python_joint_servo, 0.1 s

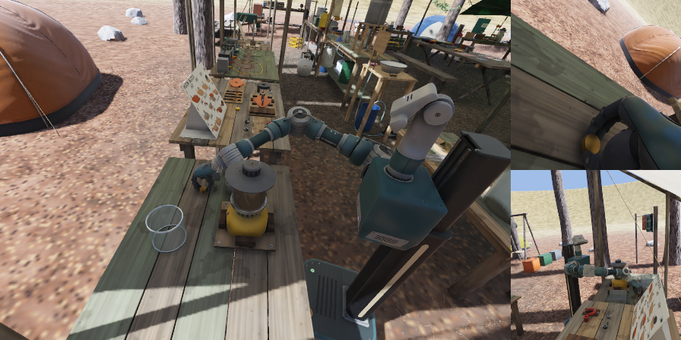R joints 99 19 -110 76 -117 55 -112, 701 4 766, 8 -1 -100, 99 7 8, 20, tips 15 28 124, 24 64 125, 7 64 126, -11 43 56, -22 42 51. Torso joints 481. Camera 329 628 1441, 19 -76 -62, -95 -30 8
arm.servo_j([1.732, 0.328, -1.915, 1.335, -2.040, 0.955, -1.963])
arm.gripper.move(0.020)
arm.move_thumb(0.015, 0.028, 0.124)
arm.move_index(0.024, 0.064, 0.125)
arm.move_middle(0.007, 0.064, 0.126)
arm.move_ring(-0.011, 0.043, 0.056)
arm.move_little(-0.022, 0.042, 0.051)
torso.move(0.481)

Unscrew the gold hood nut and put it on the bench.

arm.servo_j([1.725, 0.327, -1.917, 1.331, -2.040, 0.952, -1.963])
arm.gripper.move(0.005)
arm.move_thumb(0.016, 0.037, 0.122)
arm.move_index(0.023, 0.059, 0.124)
arm.move_middle(0.006, 0.059, 0.124)
arm.move_ring(-0.011, 0.043, 0.055)
arm.move_little(-0.021, 0.041, 0.052)
